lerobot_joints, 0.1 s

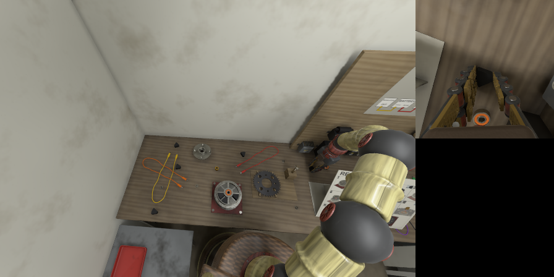R joints 20 48 23 70 0 39 -146, 676 -238 35, 0 0 -100, 81 58 0, 27. Torso joints 293. Base. Camera 48 213 973, 53 20 -82, 35 -94 0
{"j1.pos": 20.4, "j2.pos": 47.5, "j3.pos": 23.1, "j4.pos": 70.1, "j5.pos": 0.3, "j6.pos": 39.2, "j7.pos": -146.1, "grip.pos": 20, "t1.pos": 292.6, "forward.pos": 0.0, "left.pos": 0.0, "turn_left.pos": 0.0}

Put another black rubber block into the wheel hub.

{"j1.pos": 20.4, "j2.pos": 47.1, "j3.pos": 23.0, "j4.pos": 70.3, "j5.pos": 0.2, "j6.pos": 39.5, "j7.pos": -146.1, "grip.pos": 1, "t1.pos": 292.6, "forward.pos": 0.0, "left.pos": 0.0, "turn_left.pos": 0.0}
